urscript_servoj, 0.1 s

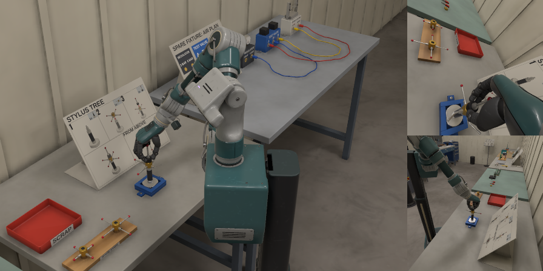R joints 3 130 -56 116 24 20 71, 333 -455 142, -1 0 -100, 94 34 -1, 16, tips 16 32 124, 23 62 125, 6 64 125, -10 43 56, -22 41 51. Torso joints 770. Base. Camera 73 1217 1314, 3 -84 -54, -100 -4 1
servoj([0.0473, 2.2709, -0.9703, 2.0184, 0.4150, 0.3567, 1.2467])
rq_move(212)
set_thumb([0.016, 0.032, 0.124])
set_index([0.023, 0.062, 0.125])
set_middle([0.006, 0.064, 0.125])
set_ring([-0.010, 0.043, 0.056])
set_little([-0.022, 0.041, 0.051])
set_torso([0.770])
set_base([0.000, 0.000, 0.0000])

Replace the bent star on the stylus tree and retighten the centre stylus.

servoj([-0.0618, 2.2059, -0.8582, 1.8192, 0.1444, 0.7448, 1.1098])
rq_move(251)
set_thumb([0.016, 0.043, 0.121])
set_index([0.023, 0.059, 0.124])
set_middle([0.006, 0.057, 0.123])
set_ring([-0.010, 0.042, 0.056])
set_little([-0.022, 0.042, 0.051])
set_base([0.000, 0.000, -0.0001])
